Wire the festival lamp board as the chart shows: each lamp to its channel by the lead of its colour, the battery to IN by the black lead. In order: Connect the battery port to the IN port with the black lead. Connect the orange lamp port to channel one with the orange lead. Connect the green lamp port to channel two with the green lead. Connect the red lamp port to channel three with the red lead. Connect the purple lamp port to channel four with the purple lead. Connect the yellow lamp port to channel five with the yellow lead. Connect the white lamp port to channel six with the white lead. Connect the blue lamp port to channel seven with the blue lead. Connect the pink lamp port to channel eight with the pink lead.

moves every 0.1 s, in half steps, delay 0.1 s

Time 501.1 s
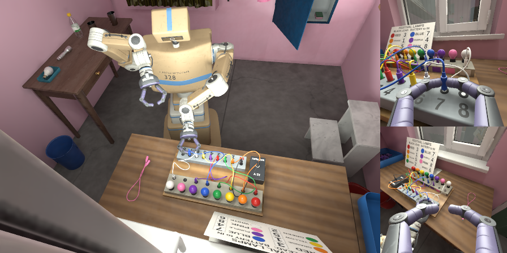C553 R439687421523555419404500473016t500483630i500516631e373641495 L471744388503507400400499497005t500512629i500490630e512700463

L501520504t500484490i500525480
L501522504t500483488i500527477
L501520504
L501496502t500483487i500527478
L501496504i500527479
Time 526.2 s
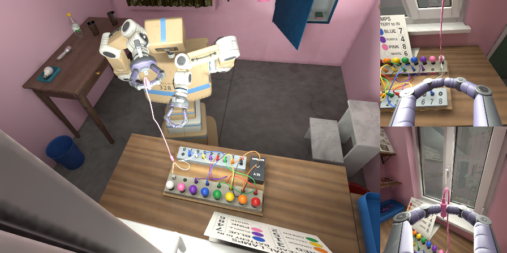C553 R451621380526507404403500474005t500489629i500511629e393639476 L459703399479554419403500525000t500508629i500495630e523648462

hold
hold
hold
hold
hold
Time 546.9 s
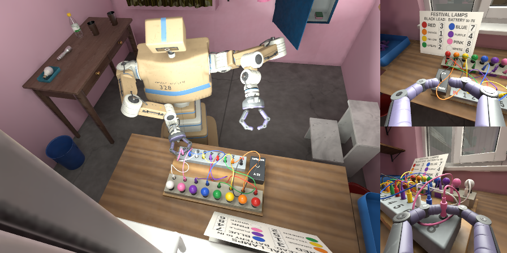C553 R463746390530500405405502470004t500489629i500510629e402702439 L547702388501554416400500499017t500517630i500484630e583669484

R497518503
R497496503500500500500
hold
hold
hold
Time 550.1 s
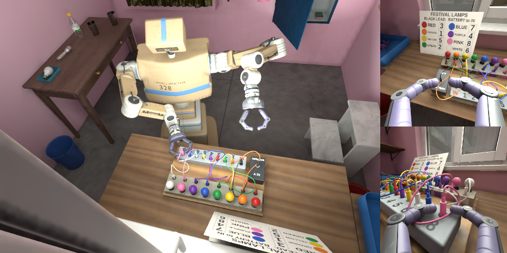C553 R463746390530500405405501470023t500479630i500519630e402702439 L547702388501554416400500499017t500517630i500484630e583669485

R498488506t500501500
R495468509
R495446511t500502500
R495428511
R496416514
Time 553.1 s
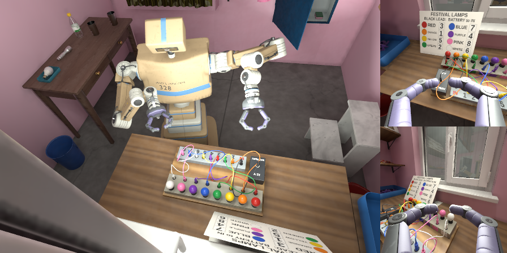C553 R445697394531500405405501469020t500481630i500518631e378733444 L547702388501554416400500499017t500517630i500484630e583669485

hold
hold
hold
hold
R497494503
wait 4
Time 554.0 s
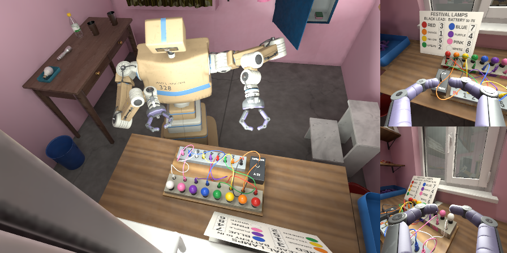C553 R445697394531500405405501469020t500481630i500518631e378733444 L547702388501554416400500499017t500517630i500484630e583669485

hold
hold
hold
hold
hold
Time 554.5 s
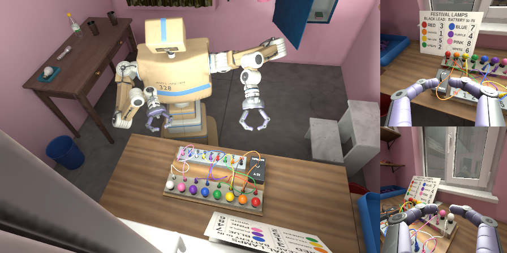C553 R445697394531500405405501469020t500481630i500518631e378733444 L547702388501554416400500499017t500517630i500484630e583669485

done
